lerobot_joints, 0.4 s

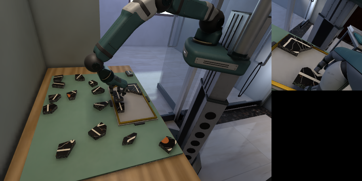R joints -39 72 66 79 -157, 446 279 68, 11 -21 -97, -93 -36 -3, 25, tips 15 19 124, 15 73 125, 6 44 63. Torso joints 808. Base. Camera 261 866 515, 13 -82 -56, -97 -23 11
{"j1.pos": -39.1, "j2.pos": 72.1, "j3.pos": 66.5, "j4.pos": 78.9, "j5.pos": -157.2, "grip.pos": 26, "thumb_x.pos": 14.9, "thumb_y.pos": 18.8, "thumb_z.pos": 124.3, "index_x.pos": 15.4, "index_y.pos": 72.8, "index_z.pos": 125.2, "middle_x.pos": 6.3, "middle_y.pos": 44.3, "middle_z.pos": 63.1, "t1.pos": 808.3, "forward.pos": 0.0, "left.pos": 0.0, "turn_left.pos": 0.0}

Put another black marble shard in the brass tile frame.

{"j1.pos": -39.0, "j2.pos": 73.7, "j3.pos": 64.8, "j4.pos": 80.1, "j5.pos": -157.9, "grip.pos": 10, "thumb_x.pos": 16.2, "thumb_y.pos": 29.2, "thumb_z.pos": 122.1, "index_x.pos": 16.4, "index_y.pos": 62.8, "index_z.pos": 123.3, "middle_x.pos": 6.3, "middle_y.pos": 43.8, "middle_z.pos": 63.7, "t1.pos": 808.4, "forward.pos": 0.0, "left.pos": 0.0, "turn_left.pos": 0.0}
